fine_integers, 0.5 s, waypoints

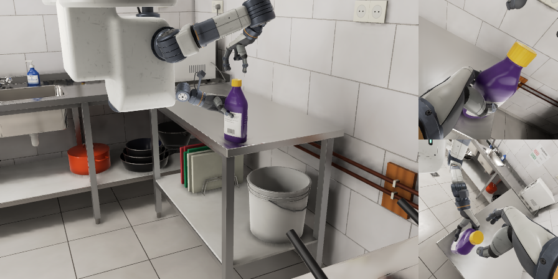R 385 21 876, 0 -1 -100, -35 94 -1, 70, tips 15 5 124, 24 89 125, 6 89 125, -10 40 66, -21 39 59. L 382 19 699, 49 -71 -50, -82 -57 1, 53, tips 13 -15 125, 20 -83 125, 3 -84 125, -13 -86 121, -28 -84 110. Camera -364 -1350 1130, 40 86 -33, 91 -42 -1
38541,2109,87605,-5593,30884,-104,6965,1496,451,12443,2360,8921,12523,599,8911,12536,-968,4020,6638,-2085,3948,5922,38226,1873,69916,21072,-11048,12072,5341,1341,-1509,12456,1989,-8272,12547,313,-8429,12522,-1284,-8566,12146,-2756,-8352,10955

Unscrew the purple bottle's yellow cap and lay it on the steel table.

38594,1617,85193,-5590,30940,56,4351,1610,2400,12344,2358,7568,12523,595,7733,12440,-968,4020,6338,-2085,3948,5722,38166,1903,70140,21061,-11056,12098,3844,2041,-5709,11056,2010,-5637,12058,410,-7110,12306,-1384,-7966,12146,-2756,-8252,10955
